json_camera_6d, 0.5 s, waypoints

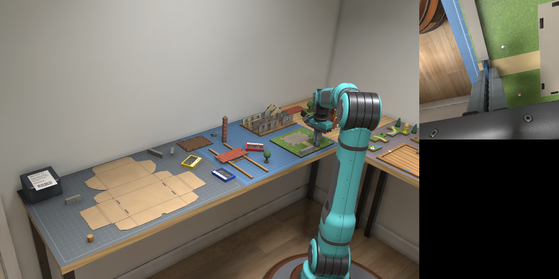R 506 13 1916, -2 88 47, -60 -39 70, 3. Base. Camera 942, 3 -88 -47
{"arm": {"position": [0.506, 0.013, 1.916], "rotation": [-0.797, 0.268, -0.542, -0.604, -0.386, 0.697], "gripper": 0.003}, "base": [0.000, 0.000, 0.000]}

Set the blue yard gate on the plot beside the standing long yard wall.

{"arm": {"position": [0.506, 0.019, 1.919], "rotation": [-0.797, 0.268, -0.541, -0.603, -0.387, 0.698], "gripper": 0.000}, "base": [0.000, 0.000, 0.000]}
